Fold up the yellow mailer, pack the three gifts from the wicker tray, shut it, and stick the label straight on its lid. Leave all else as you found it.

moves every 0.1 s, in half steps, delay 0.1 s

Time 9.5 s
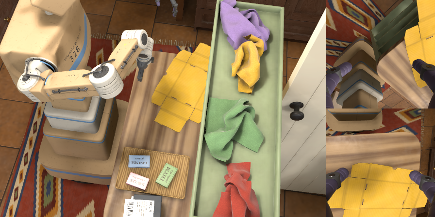C562 R486861493497594533527469591087t500445646i500549647e455789424 L509863577504598478578483440088t500555646i500451647e461786622

R557522455520514496500t500508500i500488500 L537520467480422514500t500492500i500511500
R557522457518516496500t500508500i500488500 L537522467478422516500t500492500i500512500
R555522457516516494500t500508500i500490500 L535522467478424518500t500492500i500510500
R555522459514516494500t500508500i500495500 L536520469478424520500t500492500i500505500
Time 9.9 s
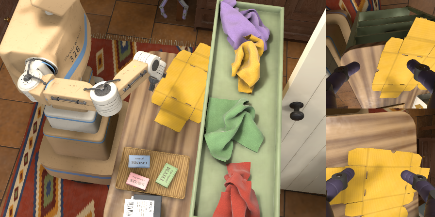C562 R500865483504589546536456582064t500455646i500535647e454797415 L518867570508594467599490496065t500546646i500464647e466793620

R555522459512518494500t500508500i500497500 L536520469478424522500t500492500i500504500
R557522457512518492500t500504500 L537522467476422524500t500489500
R555522459510518490500t500507499i500486497 L537522467474422526500t500493499i500514497
R555520459508520490500t500505500i500499500 L535524467474422528500i500501500
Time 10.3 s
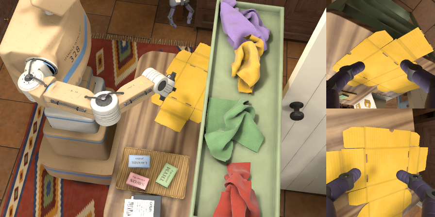C562 R511869476512584553542448574052t500462646i500532647e454802411 L525871563512590459589508545051t500536646i500469647e469799618

R555520461506520490500t500505500 L533524467476424528500t500498500i500498500
R555524459504520490500 L536526469474424530500
R553526459502520490500 L534530471472424532500
R551530463500518490500t500501500 L530536474472426532500
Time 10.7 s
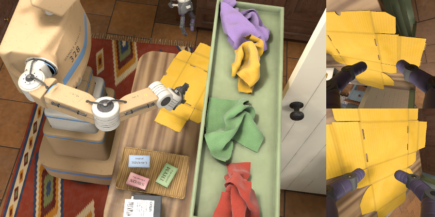C562 R526874466527580553550441563045t500468646i500530647e454809410 L535877555519585451537540584045t500531646i500470647e473810614

R547538467498520490500 L526540476472426532500
R538550473494520490500 L518546482471424534500e500544494
R528560480494520490500 L508552490473428534500
R514568490496512492500 L500554498482458520500
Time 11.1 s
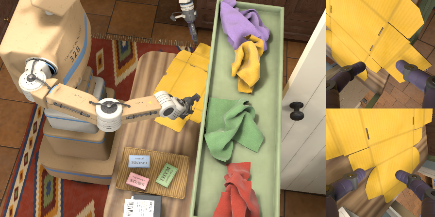C562 R537884459540579547554439558045t500469646i500530647e455816413 L541886551527580446476560577045t500531646i500470647e473820612

R502570498 L498554500
R496544502 L498532500
L496512500
R496502500
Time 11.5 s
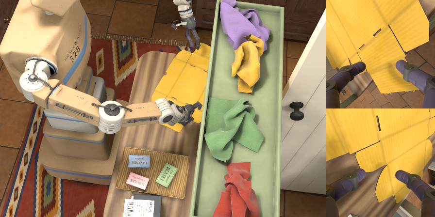C562 R538895458543579544555438557045t500469646i500530647e455822415 L541895550528579445463562570045t500531646i500470647e472825612

hold
hold
hold
hold
R494500500
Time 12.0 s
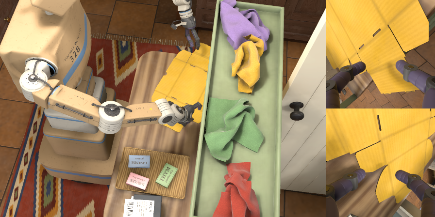C562 R538895458543579544555438556045t500469646i500530647e455822415 L541895551529579445464562570045t500531646i500470647e472825612

R492500502 L496500498
hold
hold
hold
R496522500 L494518502
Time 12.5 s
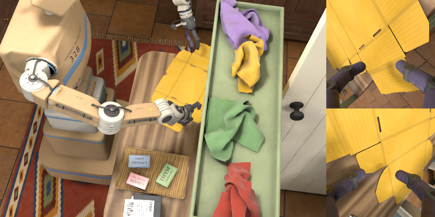C562 R538895458543579544555438556045t500469646i500530647e455822414 L541895550529579445464562570045t500531646i500470647e472825612

R494540500 L492534504500498500500
R494536500500500500500 L494534502
R494528502 L496522502
R496522502 L496512500
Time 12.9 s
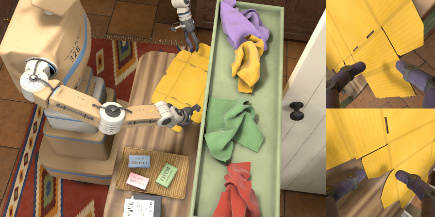C562 R537901458543579544555438557045t500469646i500530647e455826416 L540900551529579446463562569045t500531646i500470647e472828612

R496520502
R496512502 L496502500
hold
Rt500497501
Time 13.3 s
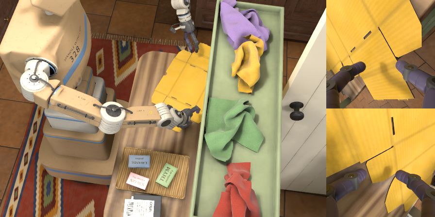C562 R537904458543579544555438556042t500471645i500530647e455828417 L540902551529579446463562570045t500531646i500470647e471829612

hold
Rt500496501 L498502498
R496502502 L498510496
R494502504t500495501 L500518494
R494502508t500495501 L500514492
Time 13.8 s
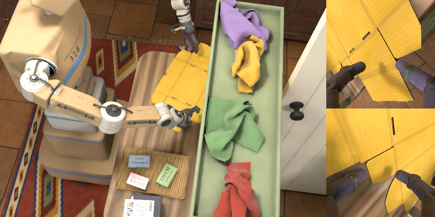C562 R537904459543579544555438557043t500471646i500530647e455828417 L540904550529579445463562570045t500531646i500470647e472830610

R492502510t500495501 L498504490
R492504506t500495501 L488502490
R492504496t500495501 L474500490
R490504488 L454500487
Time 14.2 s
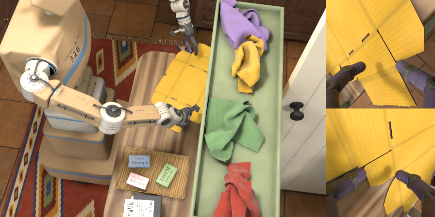C562 R537904460543579544555438557043t500470646i500530647e455828417 L538904548529579446463562570045t500531646i500470647e471831611

R488504482 L436500481
R486504476t500494502 L422502475
R486504476 L414502469
R486504476t500493501 L405502457t500495499e482504524
